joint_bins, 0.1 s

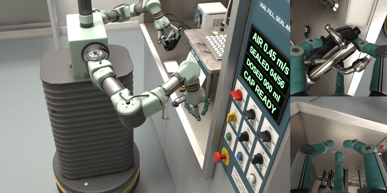R joints 94 81 -79 112 -130 113 101, 435 -468 153, 26 -4 -97, 30 95 4, 24, tips 0 -20 146, 17 10 146, -17 10 147. L joints 59 51 -41 120 -149 119 -128, 508 245 119, 39 -22 -89, -76 -62 -18, 72, tips 0 45 146, 39 -24 146, -38 -16 147. Torso joints 256. Base. Camera -28 -1459 1093, 18 76 -62, 98 -22 1

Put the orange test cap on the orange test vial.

128 114 123 119 130 136 132 44 128 128 128 128 128 128 128 128 128 135 126 121 116 132 131 132 103 129 128 128 128 128 128 128 128 128 128 128 128 128
